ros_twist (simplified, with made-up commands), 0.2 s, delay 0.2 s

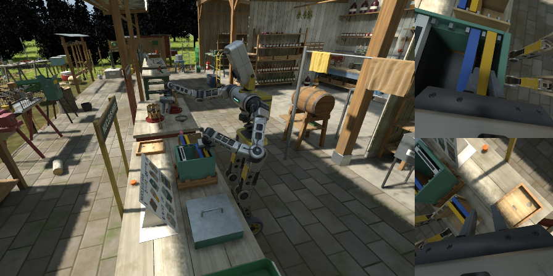R 588 -255 358, 24 43 -87, 86 -51 -1, 32. L 381 141 208, 0 -55 -83, -100 1 0, 21. Base. Camera 657 1280 901, -22 -86 -46, -97 26 -1

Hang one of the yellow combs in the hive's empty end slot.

right_twist: {linear: {x: 0.000, y: 0.000, z: 0.000}, angular: {x: 0.00, y: 0.00, z: 0.00}}
right_gripper: {position: 0.032}
left_twist: {linear: {x: -0.001, y: -0.001, z: -0.005}, angular: {x: 0.01, y: -0.01, z: 0.00}}
left_gripper: {position: 0.000}
cmd_vel: {linear: {x: 0.000, y: 0.000}, angular: {z: 0.00}}
